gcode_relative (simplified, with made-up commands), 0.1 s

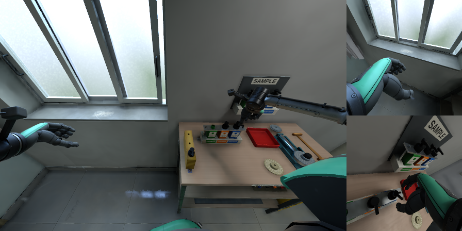R 427 -515 179, 0 0 -100, 47 -88 0, 48, tips 15 15 124, 24 78 125, 7 78 126, -10 40 66, -21 39 60. L 466 254 254, 25 -51 -82, -91 -42 -1, 64, tips 15 -7 124, 21 -86 125, 4 -86 126, -12 -87 121, -28 -89 109. Base. Camera 102 -24 599, 72 -22 -65, -28 -96 1

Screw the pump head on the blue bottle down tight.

T1 G91 G1 X3.0 Y1.3 Z-8.2 A0.0 B0.0 C1.2 S42.5
T2 G91 G1 X0.0 Y0.0 Z0.0 A0.0 B0.0 C0.0 S64.1
